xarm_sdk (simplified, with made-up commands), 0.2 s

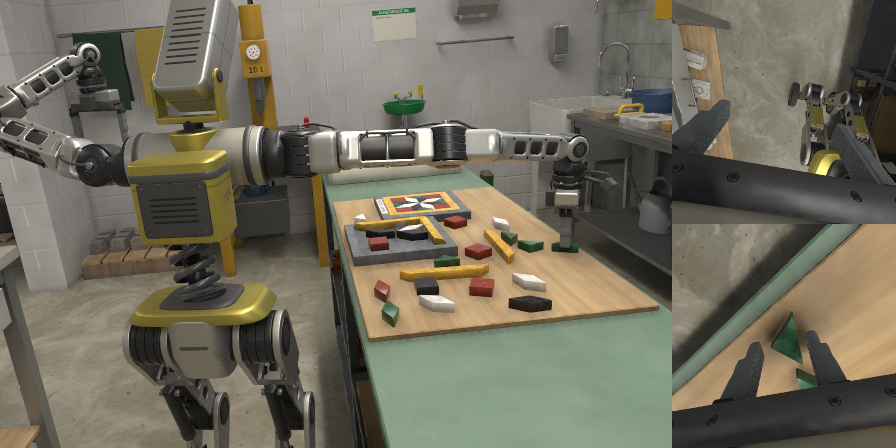R 157 -790 902, 0 0 -100, -95 30 0, 46. L 281 339 1179, 0 0 -100, 0 -100 0, 110. Base. Camera -1105 -437 1368, 94 13 -31, 11 -99 -8
right.set_servo_cartesian([156.8, -789.6, 901.7, 180.0, 0.0, -107.6])
right.set_gripper_position(357)
left.set_servo_cartesian([281.0, 339.3, 1179.1, 180.0, -0.1, 0.0])
left.set_gripper_position(850)
base.move(0.0, 0.0, 0.0)

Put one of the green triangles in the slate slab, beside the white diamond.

right.set_servo_cartesian([157.1, -789.7, 900.3, 180.1, 0.0, -107.6])
left.set_servo_cartesian([280.8, 339.1, 1179.0, 180.0, -0.1, 0.0])
